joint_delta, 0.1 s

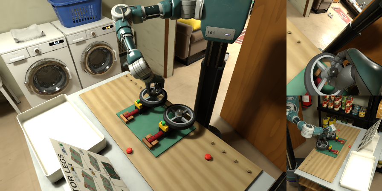R joints 87 54 -111 101 116 -88 -126, 383 -216 105, 0 0 -100, -97 22 0, 32, tips 15 23 124, 23 71 125, 6 70 125, -10 40 66, -22 39 60. Torso joints 792. Base. Camera 1060 118 703, -67 -39 -64, -47 88 -5

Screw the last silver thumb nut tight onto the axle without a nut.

R500497501497501500502497t500503500i500498500m500498500r500500500l501500499 B500500500
